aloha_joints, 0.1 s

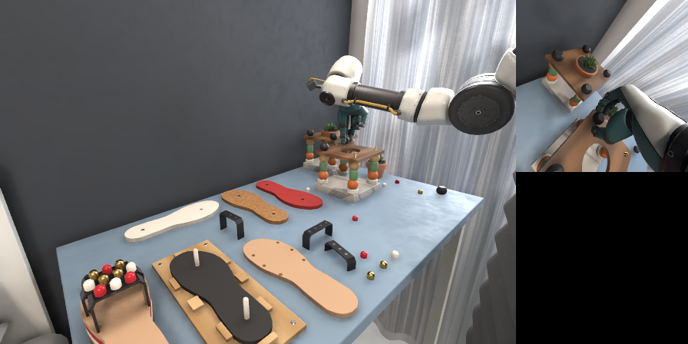R joints 28 15 72 -24 -95 79, 496 -451 148, 0 0 -100, 2 -100 0, 28, tips 15 23 125, 24 66 126, 6 67 125, -10 43 56, -22 42 51. Torso joints 439. Base. Camera 234 409 346, 55 -77 -33, -82 -57 -4
[0.487, 0.255, 1.257, -0.421, -1.652, 1.382, 0.29, 0.015, 0.023, 0.125, 0.024, 0.066, 0.126, 0.006, 0.067, 0.125, -0.010, 0.043, 0.056, -0.022, 0.042, 0.051, 0.439, 0.000, 0.000, 0.000]

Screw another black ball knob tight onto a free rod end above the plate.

[0.320, 0.358, 1.498, -0.185, -1.446, 0.955, 0.32, 0.015, 0.024, 0.125, 0.023, 0.070, 0.126, 0.007, 0.069, 0.125, -0.010, 0.041, 0.061, -0.022, 0.040, 0.055, 0.439, 0.000, 0.000, 0.000]
